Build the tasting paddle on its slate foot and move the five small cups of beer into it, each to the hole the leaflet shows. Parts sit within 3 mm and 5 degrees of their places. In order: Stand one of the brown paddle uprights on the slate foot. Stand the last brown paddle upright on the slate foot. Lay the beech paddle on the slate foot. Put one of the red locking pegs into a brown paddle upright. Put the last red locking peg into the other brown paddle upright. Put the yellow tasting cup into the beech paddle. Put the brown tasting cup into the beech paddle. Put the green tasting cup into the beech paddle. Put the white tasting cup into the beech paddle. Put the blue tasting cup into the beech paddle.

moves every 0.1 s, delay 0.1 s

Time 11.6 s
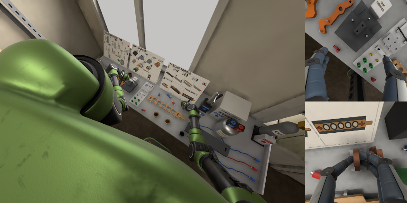C564 R583736360535585540580495440009t500488646i512514647m488514647e560648252 L435710404500600505600500509126t500575645i512426647m488426647e446646318

Rt500509495i500493497m500493497
Rt500515492i500490495m500490495
Ri500489495m500489495
hold
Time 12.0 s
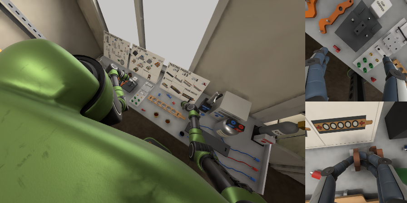C564 R583736360535585540580495440007t500489645i512513646m488513646e560648252 L435710404500600505600500509126t500575645i512426647m488426647e446646319

R500495498t500513494
R500487498i500489496m500489496
R500474499
R500460499
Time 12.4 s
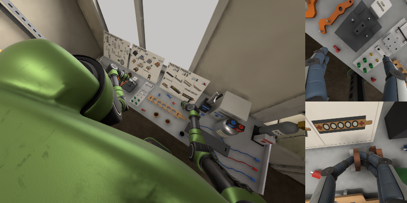C564 R583734360535585540580495441007t500489645i512513646m488513646e559649250 L435710404500600505600500509126t500575645i512426647m488426647e446646318

R500452495
R500449487
R500456474
R499470460
